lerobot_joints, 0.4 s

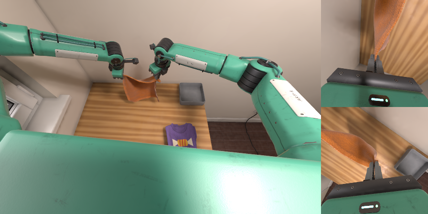R joints 74 9 -88 77 -108 74 21, 641 82 300, 12 19 -97, 74 -67 -4, 4. L joints 99 44 -123 103 71 -63 -19, 622 291 301, 25 16 -96, -96 -8 -26, 3. Torso joints 881. Base. Head 6 60. Camera 124 9 854, 49 5 -87, 10 -99 0
{"right_j1.pos": 74.4, "right_j2.pos": 9.1, "right_j3.pos": -87.7, "right_j4.pos": 76.9, "right_j5.pos": -107.8, "right_j6.pos": 73.6, "right_j7.pos": 20.8, "right_grip.pos": 3, "left_j1.pos": 98.9, "left_j2.pos": 44.3, "left_j3.pos": -123.5, "left_j4.pos": 102.5, "left_j5.pos": 71.2, "left_j6.pos": -63.1, "left_j7.pos": -18.8, "left_grip.pos": 3, "t1.pos": 880.6, "forward.pos": 0.0, "left.pos": 0.0, "turn_left.pos": 0.0, "pan.pos": 5.9, "tilt.pos": 59.9}

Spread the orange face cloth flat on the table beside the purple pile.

{"right_j1.pos": 74.4, "right_j2.pos": 8.9, "right_j3.pos": -87.8, "right_j4.pos": 76.5, "right_j5.pos": -107.6, "right_j6.pos": 73.7, "right_j7.pos": 19.8, "right_grip.pos": 0, "left_j1.pos": 98.9, "left_j2.pos": 44.2, "left_j3.pos": -123.4, "left_j4.pos": 102.3, "left_j5.pos": 71.3, "left_j6.pos": -63.1, "left_j7.pos": -19.0, "left_grip.pos": 3, "t1.pos": 880.6, "forward.pos": 0.0, "left.pos": 0.0, "turn_left.pos": 0.0, "pan.pos": 5.9, "tilt.pos": 59.9}
